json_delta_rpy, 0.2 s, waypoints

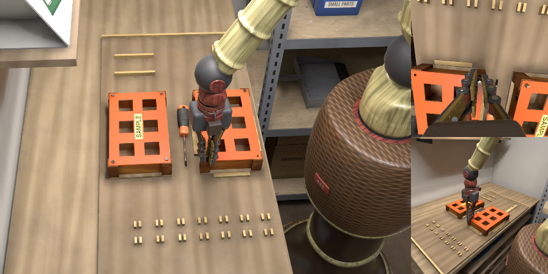R 479 -147 87, -1 0 -100, 96 -26 -1, 8. Base. Camera 978 623 1208, -35 -55 -75, -87 48 5

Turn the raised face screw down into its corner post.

{"arm": {"position": {"x": 2.9, "y": -1.0, "z": 0.5}, "rotation": {"roll": -0.1, "pitch": -0.4, "yaw": -29.5}, "grip": 0.05}, "base": {"forward": 0.2, "left": 0.0, "turn_left": 0.0}}
